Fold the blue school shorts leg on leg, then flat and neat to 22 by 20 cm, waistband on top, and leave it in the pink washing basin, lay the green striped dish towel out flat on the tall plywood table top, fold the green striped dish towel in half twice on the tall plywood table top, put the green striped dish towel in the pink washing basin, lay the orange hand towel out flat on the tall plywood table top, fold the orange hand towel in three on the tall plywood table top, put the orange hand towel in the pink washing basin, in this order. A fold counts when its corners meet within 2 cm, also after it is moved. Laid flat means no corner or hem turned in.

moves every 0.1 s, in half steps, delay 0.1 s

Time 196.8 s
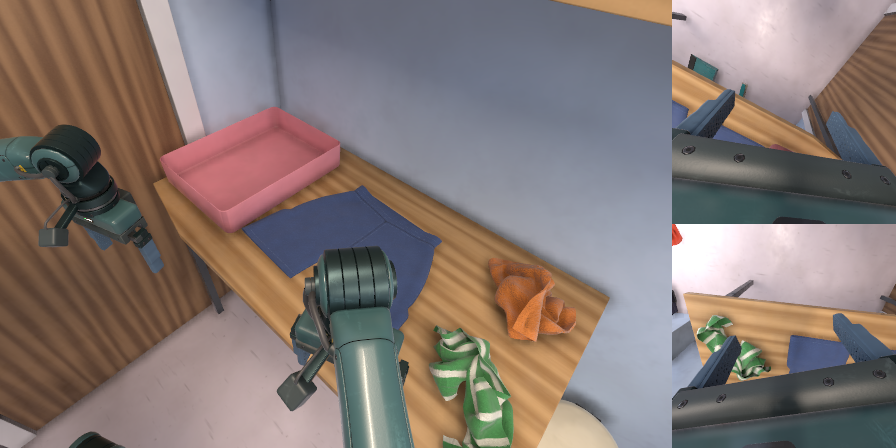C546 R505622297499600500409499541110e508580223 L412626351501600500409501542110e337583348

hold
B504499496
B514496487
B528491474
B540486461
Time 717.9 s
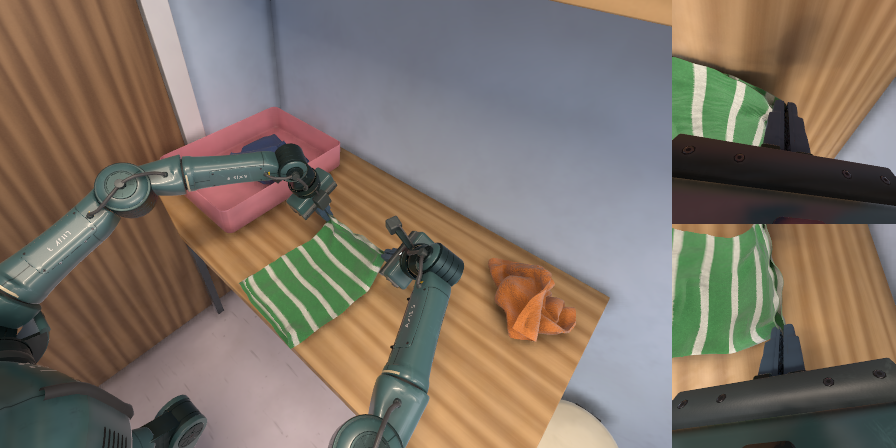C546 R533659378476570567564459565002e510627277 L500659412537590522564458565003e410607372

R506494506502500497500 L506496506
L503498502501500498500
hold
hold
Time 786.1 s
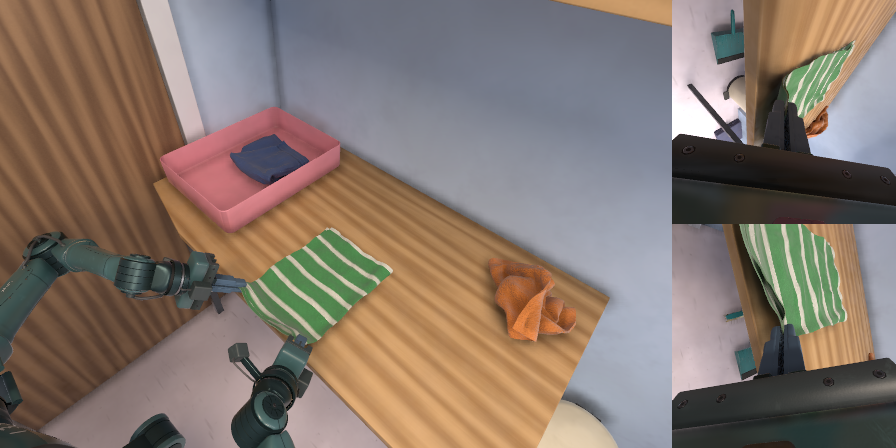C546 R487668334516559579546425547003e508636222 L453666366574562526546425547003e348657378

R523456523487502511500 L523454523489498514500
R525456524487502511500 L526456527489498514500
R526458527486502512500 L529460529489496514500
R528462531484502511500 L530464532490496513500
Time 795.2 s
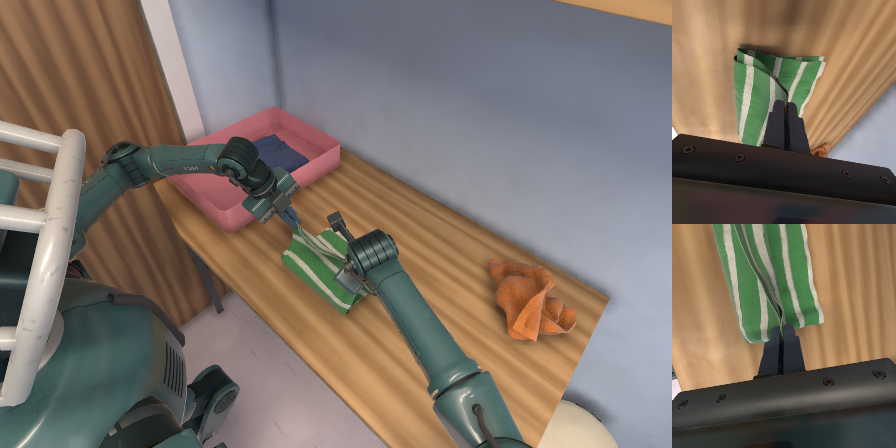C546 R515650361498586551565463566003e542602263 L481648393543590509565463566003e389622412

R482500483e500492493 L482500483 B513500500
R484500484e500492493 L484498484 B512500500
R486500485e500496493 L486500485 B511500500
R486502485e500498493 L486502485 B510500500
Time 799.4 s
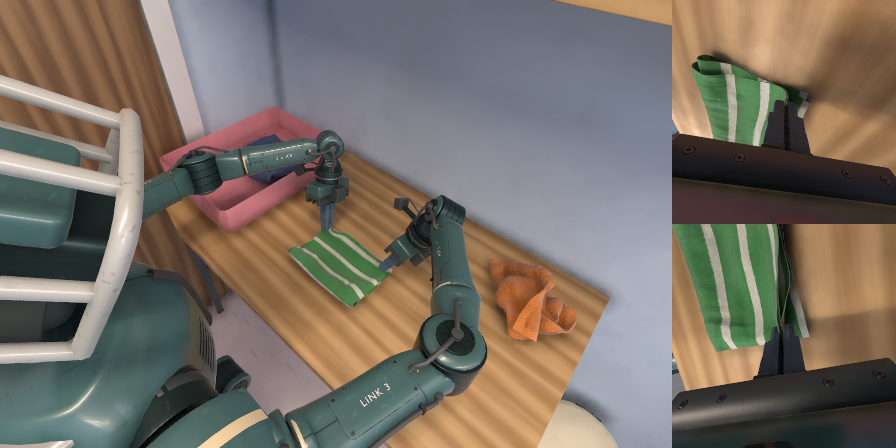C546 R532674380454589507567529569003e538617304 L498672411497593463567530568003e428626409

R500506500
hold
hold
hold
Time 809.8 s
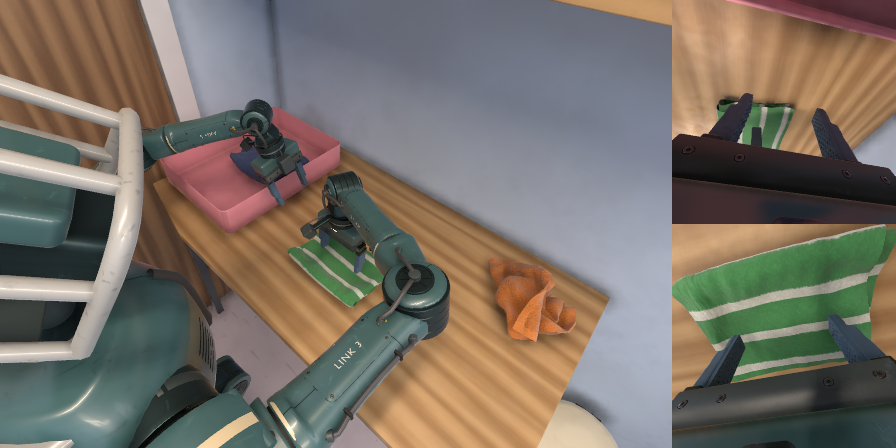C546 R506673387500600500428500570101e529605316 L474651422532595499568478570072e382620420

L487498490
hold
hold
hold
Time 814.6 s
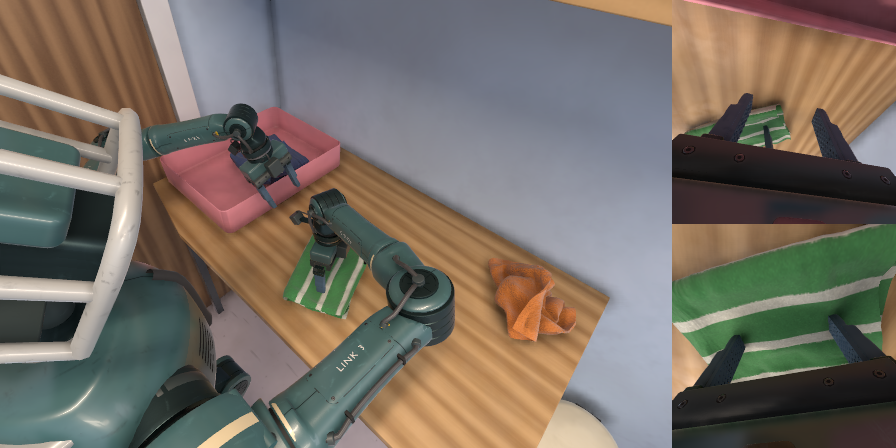C546 R499679380501600500539500592100e530605314 L472651421535594501567474569072e380620419

R492506490502536501500
R492506490502536501500
R493508491500534500500
R494506494500530500500
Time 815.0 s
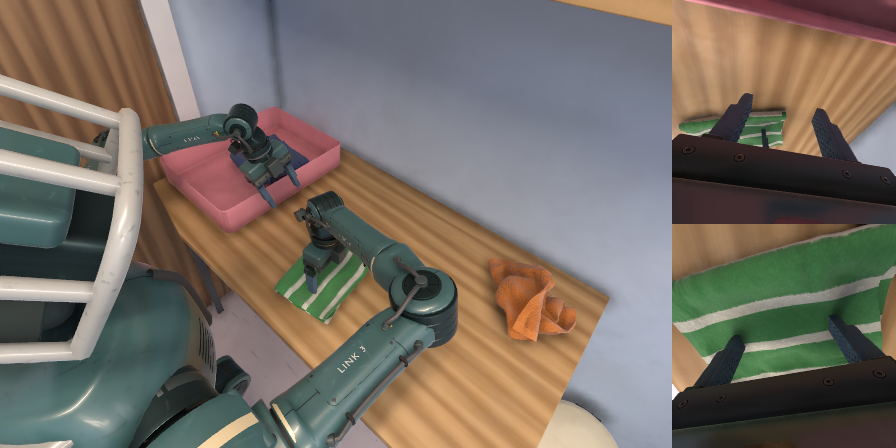C546 R498679378500600500561500579100e531604314 L472651421535594501567474569072e380620419

R494506494500522500500
R496506495501516498500
R498506496501510498500
hold
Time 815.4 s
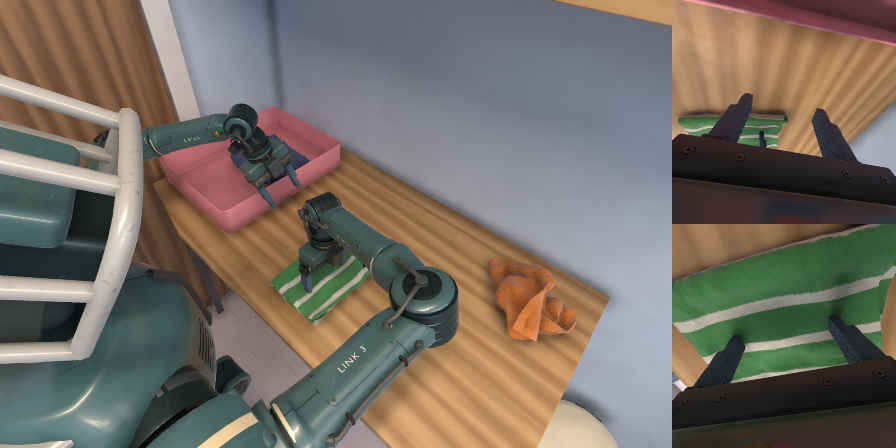C546 R497678377501600500570500572100e531604313 L472651421535594501567474569072e380620419

hold
hold
R498506499500504500500
R499506497500510500500
R498508496502516501500
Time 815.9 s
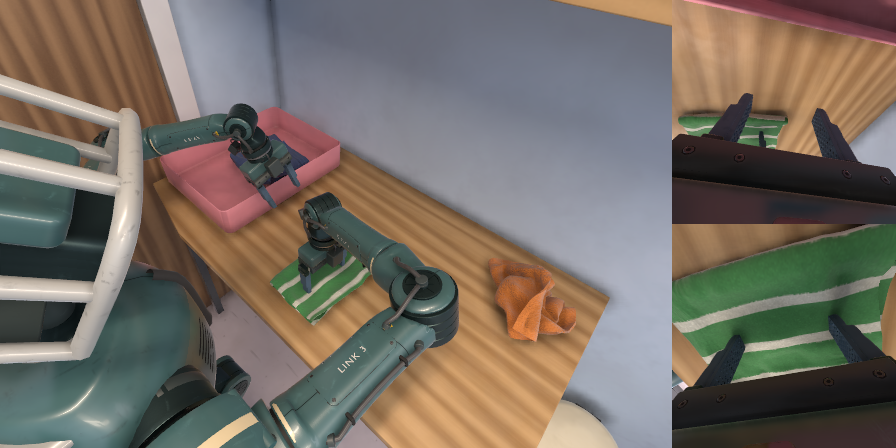C546 R497678377500600500572500569100e531604313 L472651421535594501567474569072e380620419

R498506496502522501500
R496506495500528500500
R496506495500534500500
R494506494500536500500
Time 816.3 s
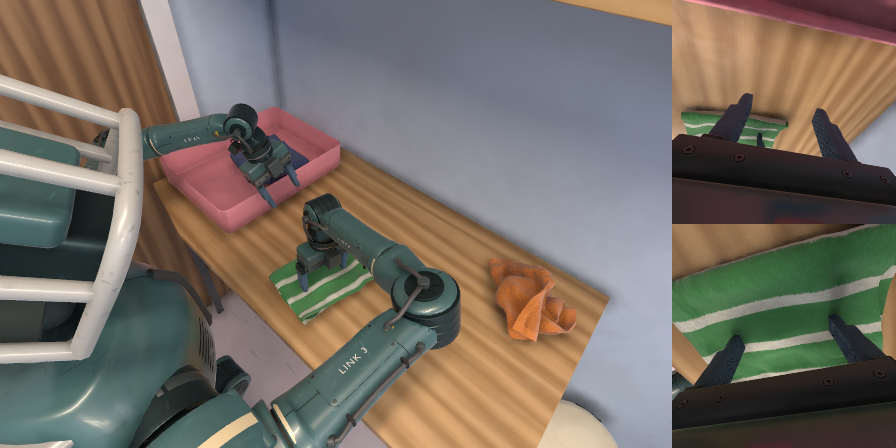C546 R496678376499600500584500555100e532604313 L472651421535594501567474569072e380620419

R492508493500538500500
R492508493498538499500
R492506490498536499500
R492506490500536500500
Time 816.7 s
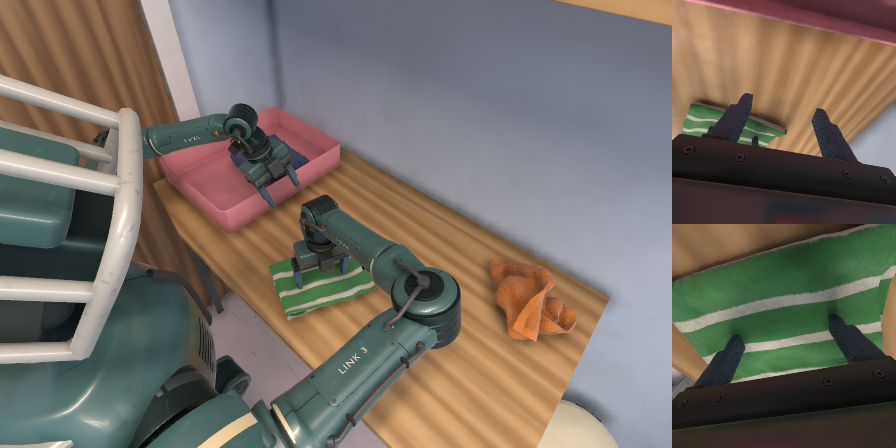C546 R495678375500600500595500531100e532603313 L472651421535594501567474569072e380620419

R492508490500538500500
R490508489500538500500
R490508489500536500500
R489506487500536500500
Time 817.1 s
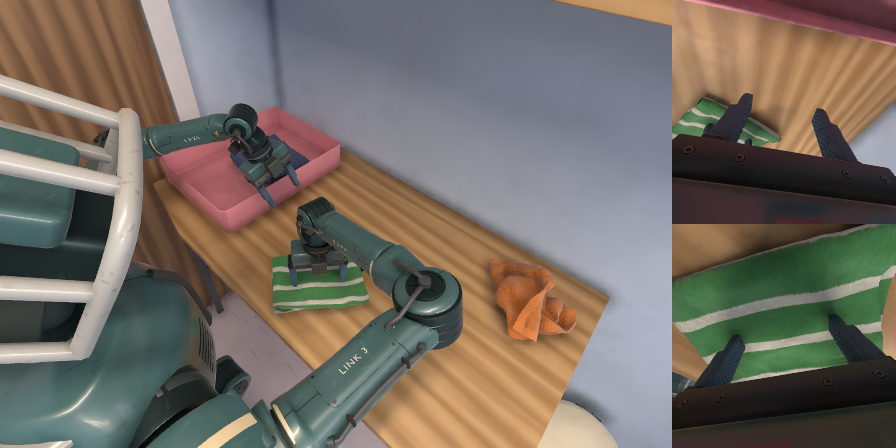C546 R493678373499600500600501506100e532603312 L472651421535594501567474569072e380620419

R489506487498538499500
R489508487498538499500
R489508487500536500500
R489506487500536500500
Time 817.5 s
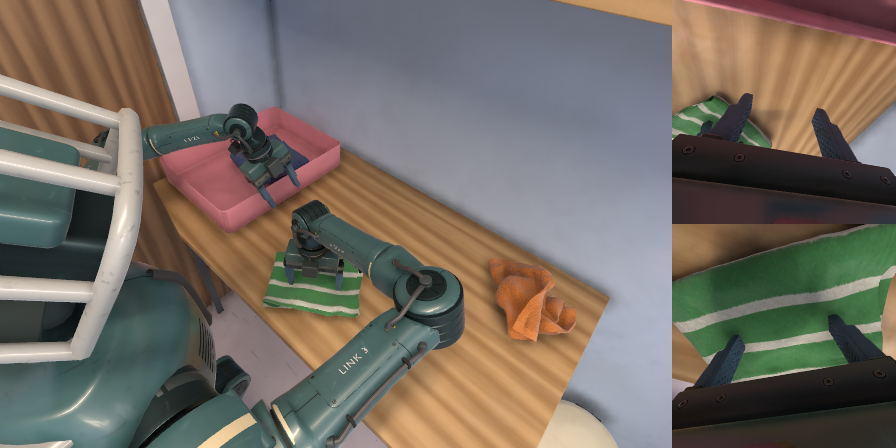C546 R491678371500600501598500480100e532602312 L472651421535594501567474569072e380620419

R489506487498538499500
R488508488498538499500
R488508488500538500500
R489506487500536500500
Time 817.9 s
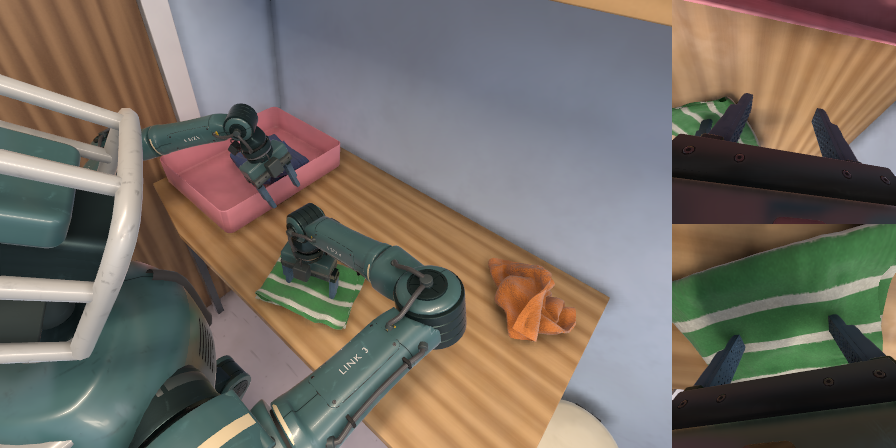C546 R488678369500600501589500455100e532601312 L472651421535594501567474569072e380620419

R488506486498536499500
R488506486497534501500
R488506486499528502500
R488506486500522500500
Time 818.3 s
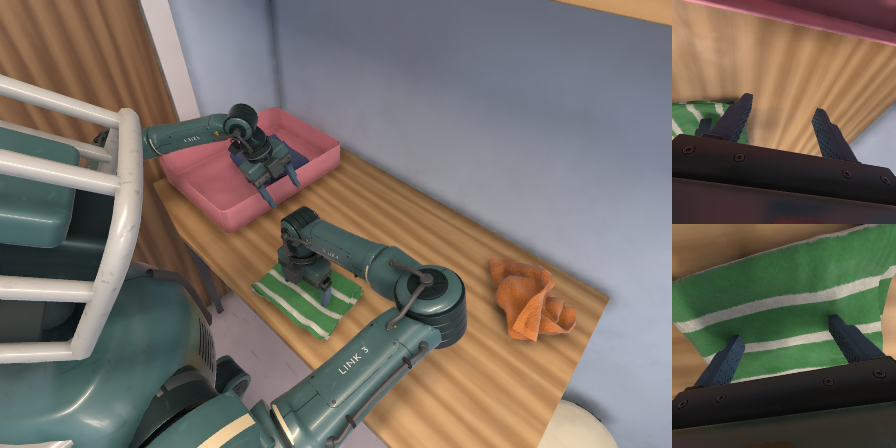C546 R486678366500600500576500436100e532601311 L472651421535594501567474569072e380620419

R488506486498516499500
R488506486498510499500
R486506485
R484506484
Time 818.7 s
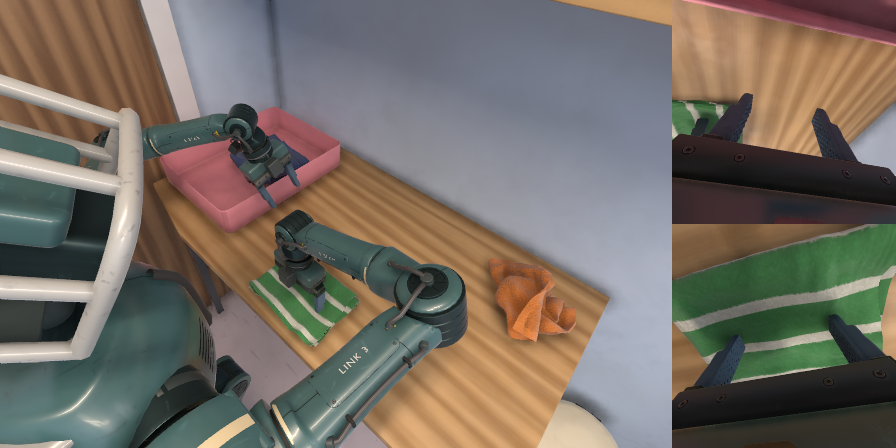C546 R484678364500600500571500430100e532600311 L472651421535594501567474569072e380620419

R487506483
R487506483
R487506483
R484506484
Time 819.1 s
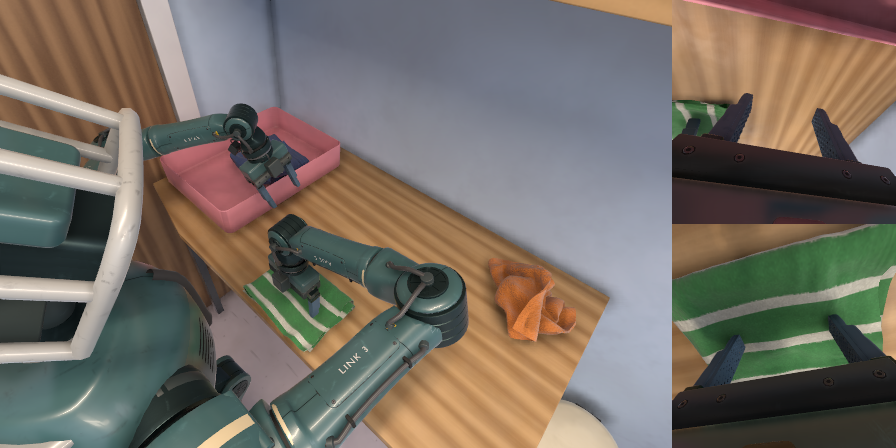C546 R481678361500600500571500429100e532599311 L472651421535594501567474569072e380620419

R484506484
R487506483
R487506483
R488506486
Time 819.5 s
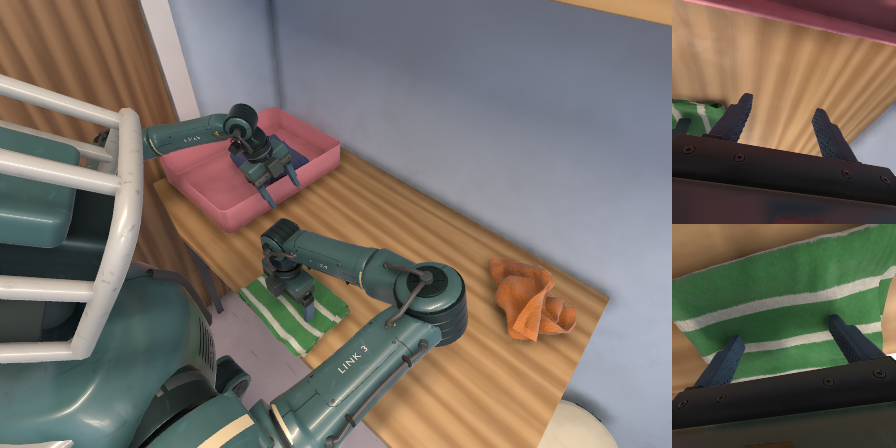C546 R478678358500600500571500430100e532599312 L472651421535594501567474569072e380620419

R488506486
R489506487
R491506488
R493506491
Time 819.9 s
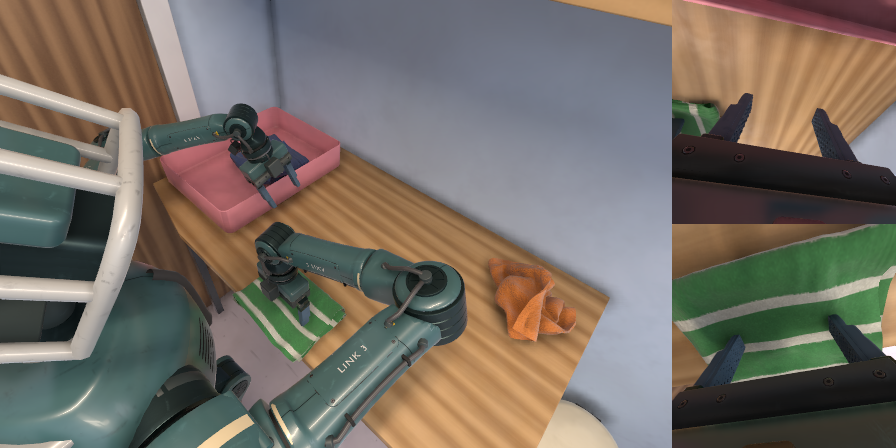C546 R476678356500600500571500429100e532599312 L472651421535594501567474569072e380620419

R493506491
hold
hold
hold
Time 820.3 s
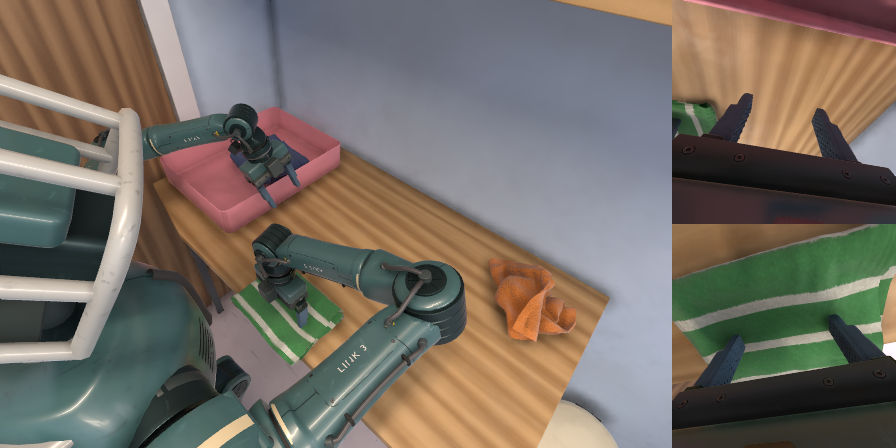C546 R475678356500600500571500430100e532599312 L472651421535594501567474569072e380620419

hold
R499496497
R499486497
R499472497499498502500
R500462500500496500497
R504460500504486500500 L503498499503502499500
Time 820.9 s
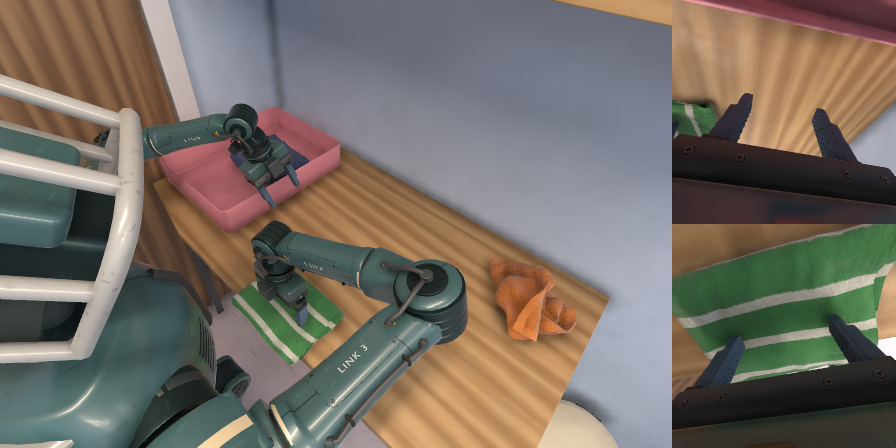C546 R475674355500600500572500430101e532596311 L472651421535594501567474569072e380620419

R511462502508476498496 L504498498502502497500
R521466501511468497500 L505498491503500495500
R530468504513464498500 L506500490503500495500
R536472505513464498500 L510500487503500495500
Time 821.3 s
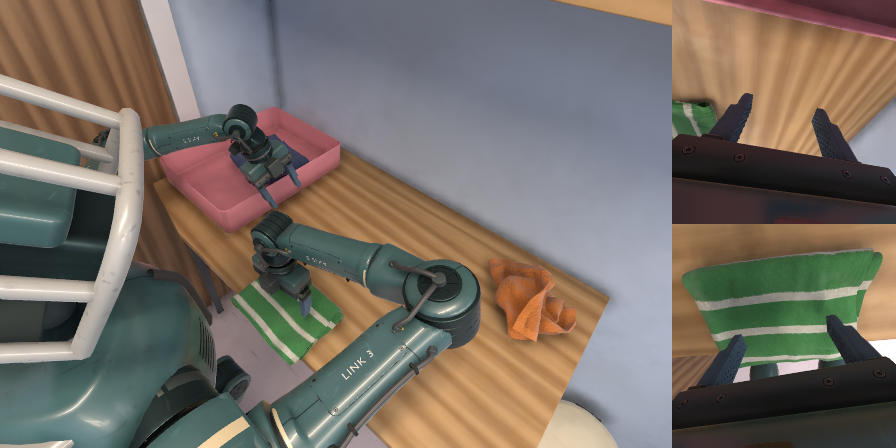C546 R478666356500600506583503445096e535593305 L473651420537593502567471568072e379620419

R543476507513464498496 L511500486500502496500
R545478506513464498500 L512498484500502496500
R545482506513464498500 L512498484503500495500
R542484509512464496500 L512500484503500495500
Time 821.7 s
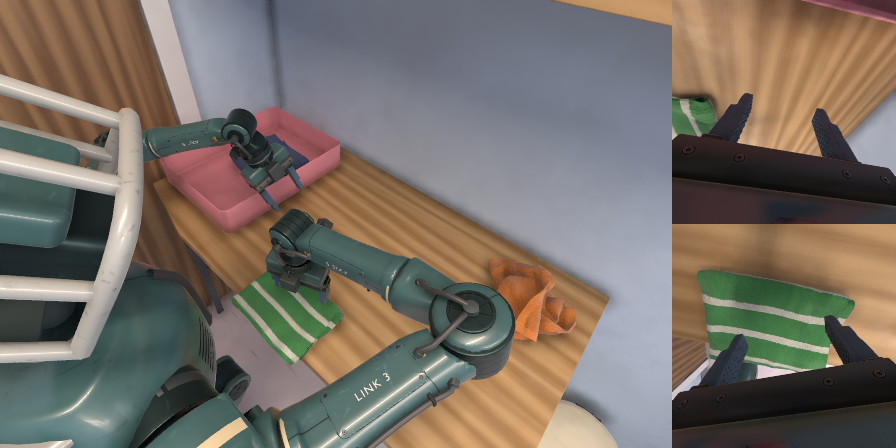C546 R488661357499599516595506469092e541592295 L475650417541591503567468567072e380620419

R537486508513464494495 L511500486503500495500
R534488509513466489500 L511500486
R533490508514468485500e505488475 L509500485502500497500
R530490509513468482500e504486477 L509502485502502497500
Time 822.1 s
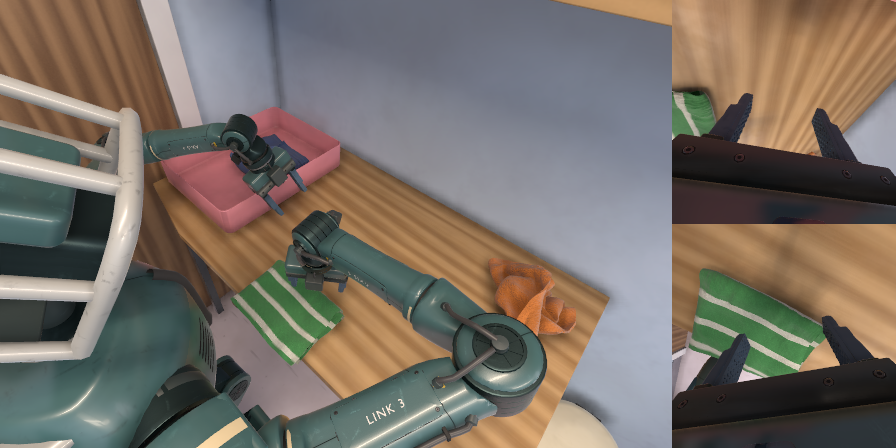C546 R495658359499597525600502495087e544592288 L477650413543590505565465567072e381621419

R530488509513468482495e508496475 L509502485503502495500
R532490510512468484500e509502473 L510500483
R532490510512468484500 L509500485502500497500
R530492509515468483500 L509500485503500495500
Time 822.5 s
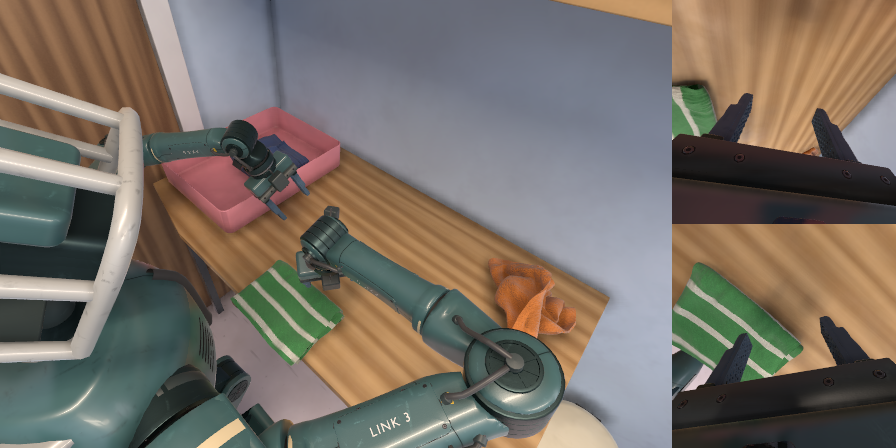C546 R502656360504594534598489518082e545592282 L479650410546589506565462566072e383622419

R530492509515468483495 L509500482503500495500
R530492509512468484500 L509500482502500497500
R529492510512470484500 L510500483502500497500
R529494510515470483500 L510500483503502495500
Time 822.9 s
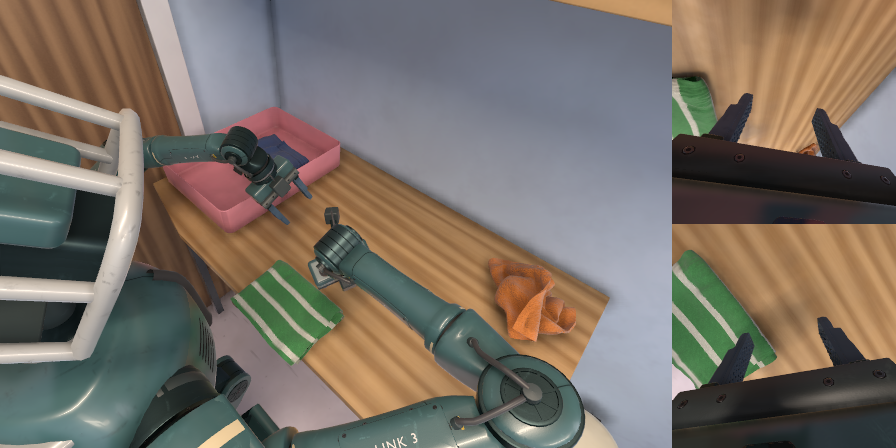C546 R508654362506589545589475539077e547593276 L481650407549587508564458565072e384623419

R529496510515468483495 L510500480503502495500
R528496512512468484500 L510500480502500497500
R526496511512470484500e503504476 L509500482502500497500
R522498511511474486500e503500476 L507500485
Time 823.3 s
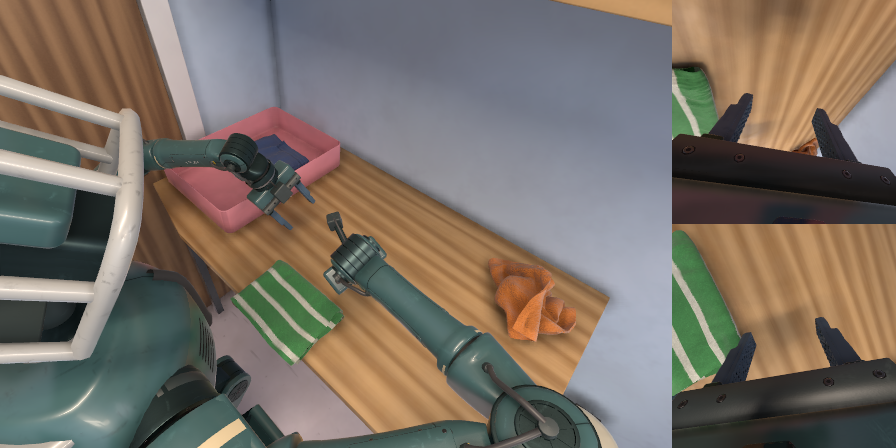C546 R514653365505584554574460554072e548595269 L483650403551585510563455564072e386623419

R516498508509480489500 L505500487502500497500
R513500505507484492500 L506500490
R510500503506488494497 L504500493
R505500503502494497497 L502500497
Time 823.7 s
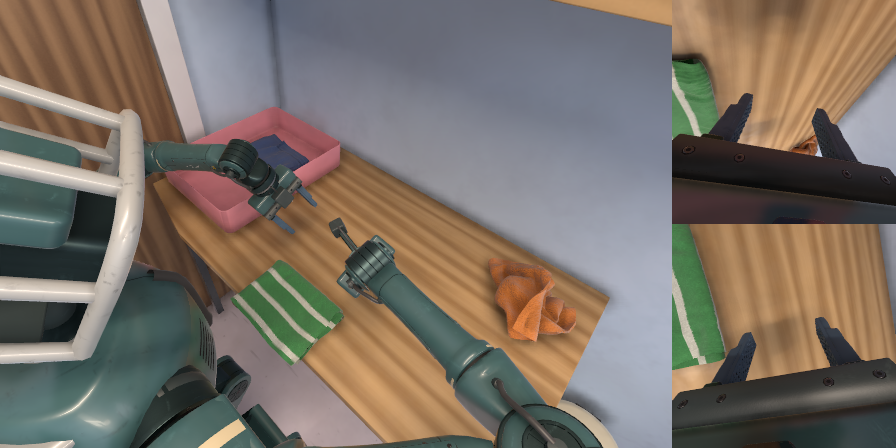C546 R518653366503580560562451562072e549596266 L484650400553584510562453563072e387624419

R502500501
hold
hold
hold
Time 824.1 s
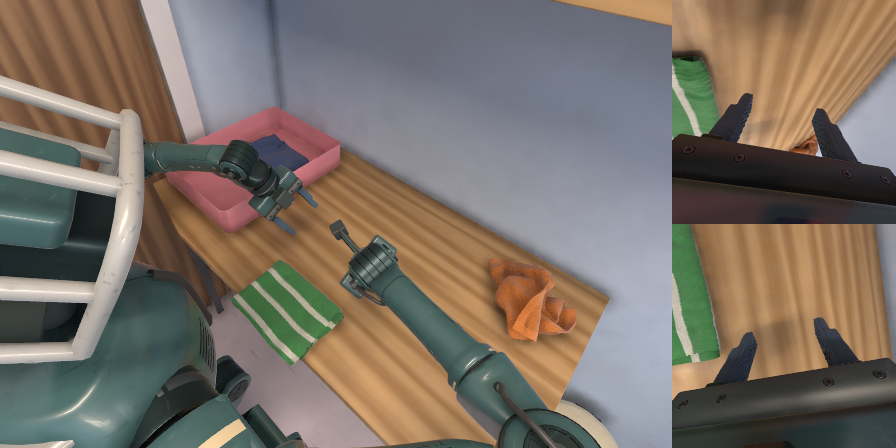C546 R518653366503579561561450562069e549596266 L485650400553584510562453563072e387624419

hold
B497500500
B488500500
B474500500
B460500500
B449500500
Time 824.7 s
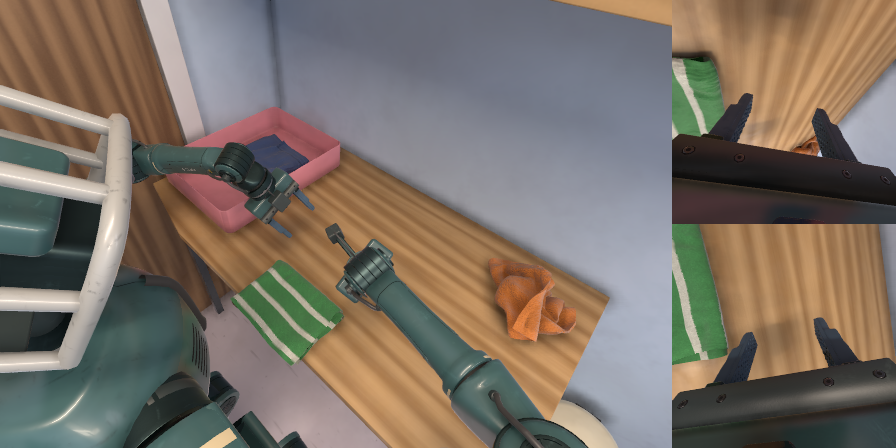C546 R514653361502580561561451562069e542596259 L480651395553584510562453563072e381624413

B442500501
B437500501
B436500500
B438500500
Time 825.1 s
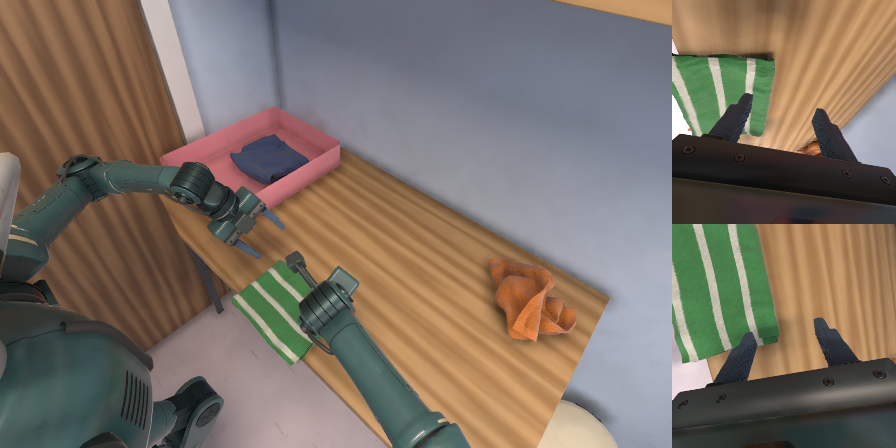C546 R496653344502579561560450562069e524596241 L462650377553584510562453563072e362624394

B443500500
B452500501
B463500500
B476500500
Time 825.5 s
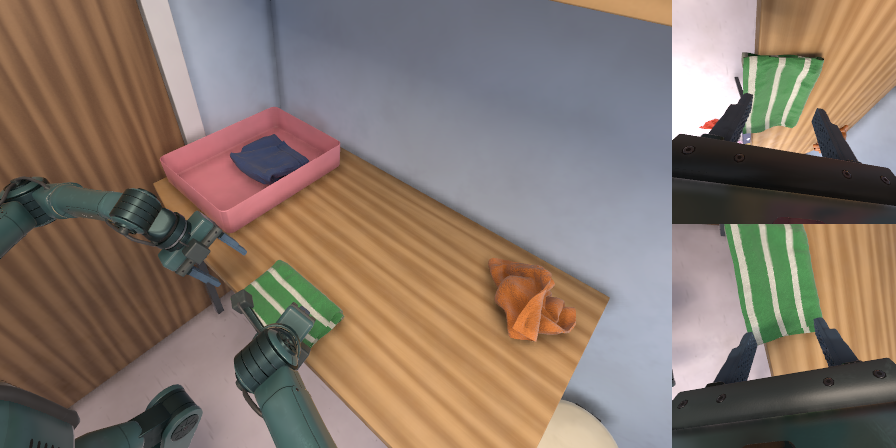C546 R480653327503579561560450562069e509596226 L446650361553584511562453563072e347624379

B489500500
hold
hold
hold
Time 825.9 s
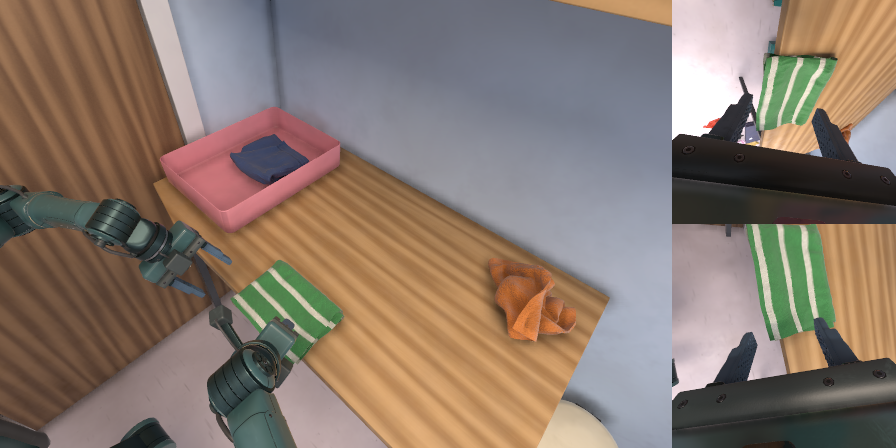C546 R477653324503579561560450562069e507596224 L443650358553584511562453563072e345624377

hold
hold
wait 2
R500498500e498504499 L500498500e502504501
Re499506497 Le503508502
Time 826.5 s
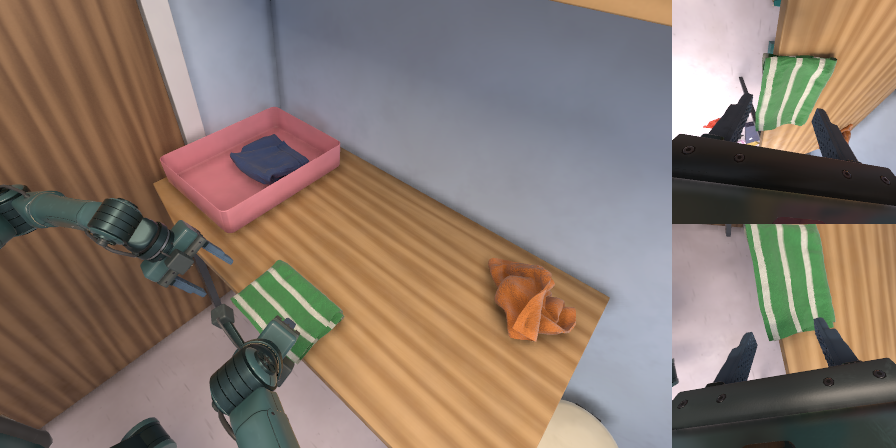C546 R477653324502579561560450562069e507596224 L443650358553584511562453563072e346624377

Re499510497 Le503510502
Re498512496 Le506512501
Re498514496 Le506516501
Re496516495 Le508518502
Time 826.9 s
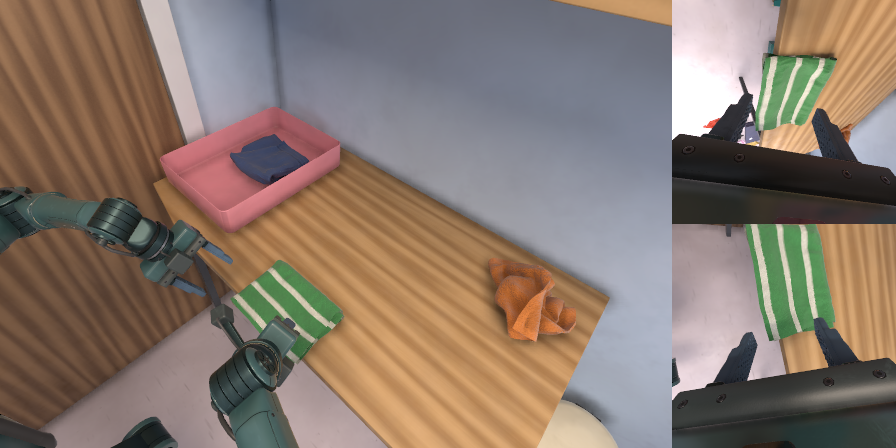C546 R477653324502579561560451562069e507599223 L443650358553584511562453563072e347627377

Re496520495 Le510518503
Re496524495 Le511522502
Re496524495 L502498501e511522502
R500498500e496524495 Le511522502
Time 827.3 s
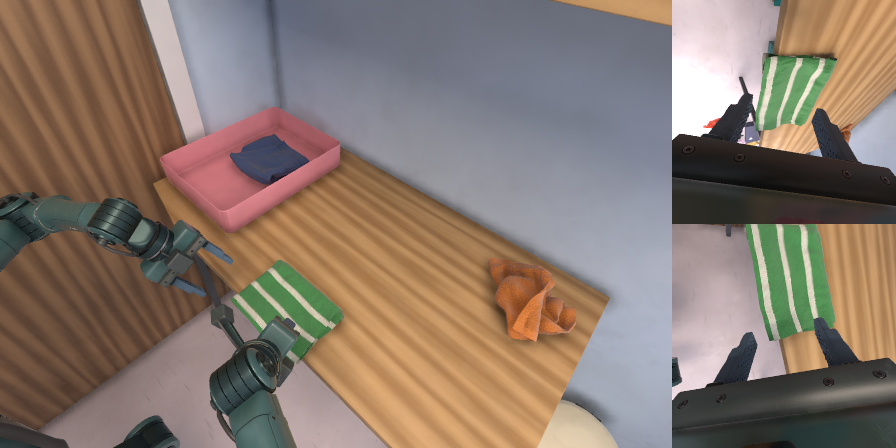C546 R477653324502579561560450562069e506603222 L443650358553584510562453563072e349631378

Re495524497 Le511522502
R500500500e495524497 Le511522502
Re495526497 Le512522500
Re494526499 Le512522500
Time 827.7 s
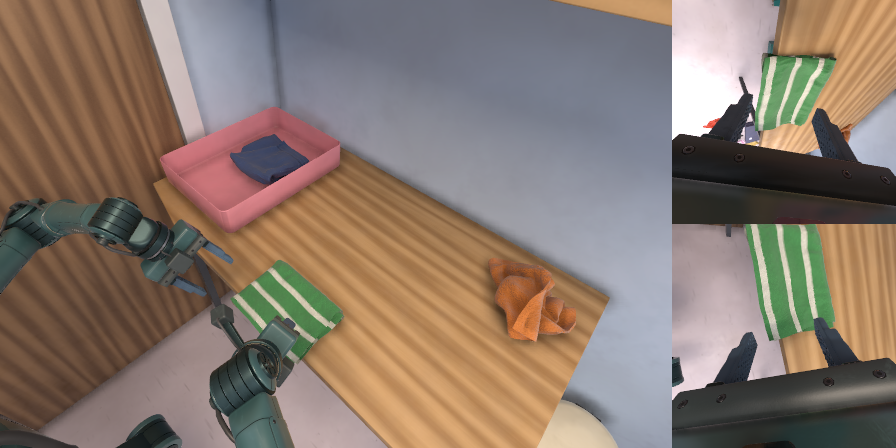C546 R477653324502579561561451562069e505609222 L443650358553584510562453563072e351636378

R498500499e494526499 Le512522500
Re494528499 Le512522500
Re496528500 Le512522500
Re495524501 L502500501e512518500
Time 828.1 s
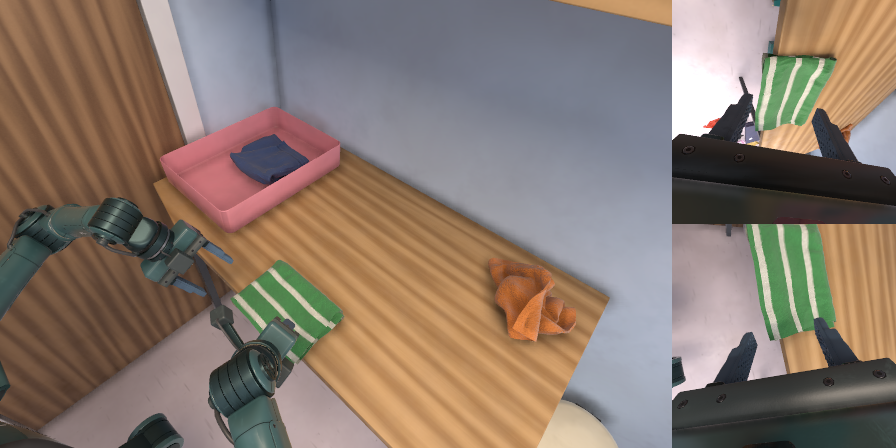C546 R477653324502579561561451562069e504614221 L443650358553584510562453563072e353641378

R500502500e495518501 Le510514499
Re497516501 L500502500e507512500
Re497512501 L500502500e505510499
Le503508499
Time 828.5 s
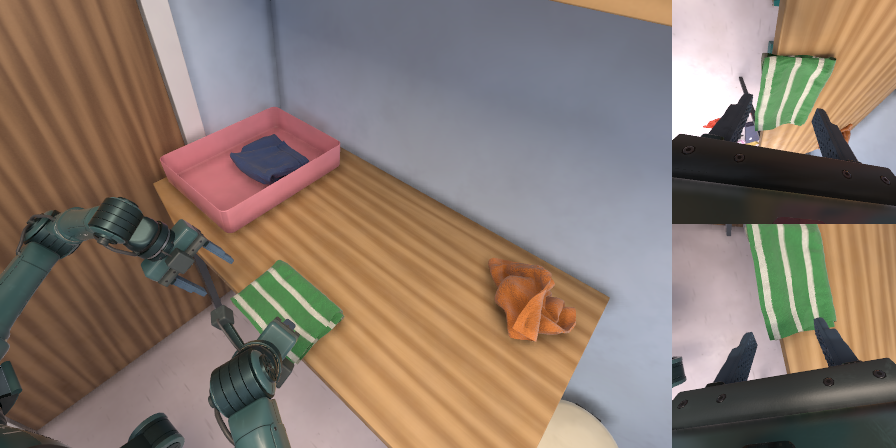C546 R477653324502579561561450562069e503618221 L443650358553584510562453563072e355643378

hold
hold
hold
hold
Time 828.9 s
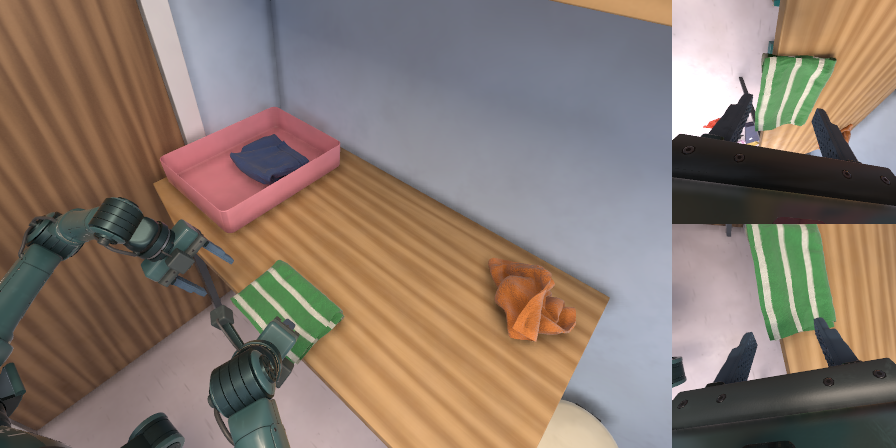C546 R477653324502579561561450562069e503618221 L443650358553584510562453563072e355644378

R500512500503500495500 L498512499505500496500
R499522497508500491500 L498524496511500490497
R499536497515500486500 L499538495515500483500
R499544497522500483500 L500548493521502477500
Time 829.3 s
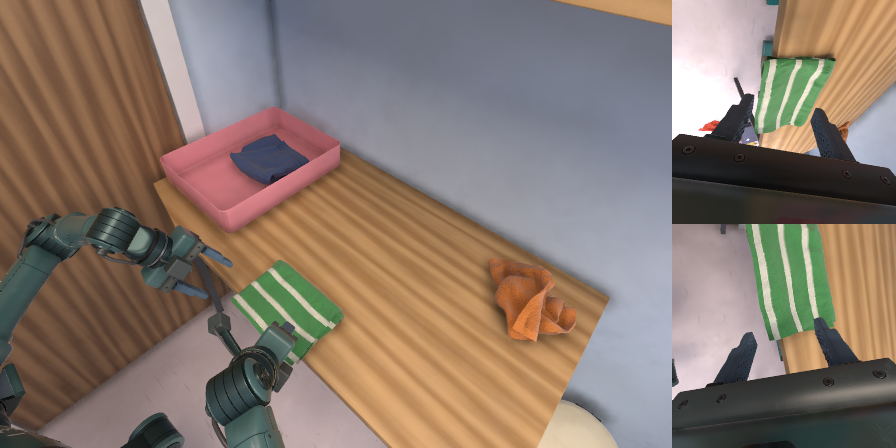C546 R477657324507575565557443559069e504620220 L443655357559579516558445560069e351647378

R498550499523500481500 L499554495522502476500
R500550500523498481500 L499554495522502476500
R502550501522498483500 L502554497521502477500
R502550504519498484500 L504552498519502481500
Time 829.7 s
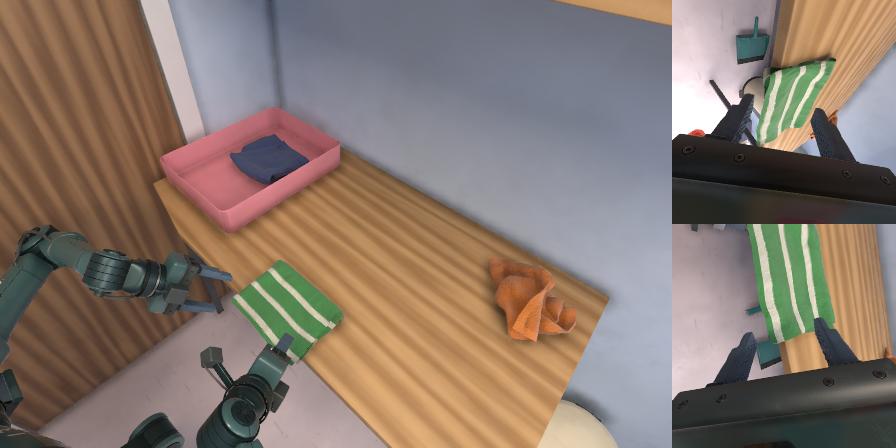C546 R477668324516562577548427549069e506628217 L443666356572564527548427549069e342656378

R505548508519498484500 L505550503517502482500
R508548510519498484500e510544503 L508550507515502483500
R509538508514500488500 L509542505513502487500
R506528506510500492500 L507528504510500492500
